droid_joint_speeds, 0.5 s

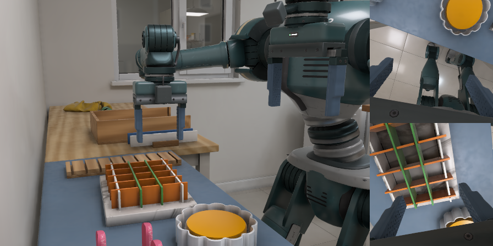R joints 80 33 -76 109 -95 101 -4, 419 -105 156, 0 0 -100, -98 20 0, 80. L joints 103 54 -77 134 -68 101 -98, 299 183 253, 0 0 -100, 0 -100 0, 110. Torso joints 423. Base. Camera 721 576 324, -46 -87 -19, -88 47 0

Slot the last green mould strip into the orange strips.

[0.30, -0.12, -0.16, -0.08, 0.23, -0.07, 0.09, 0.00, 0.00, 0.00, 0.00, -0.01, 0.01, 0.00, 0.00, 0.00, -0.003, 0.000, 0.000, 0.000]
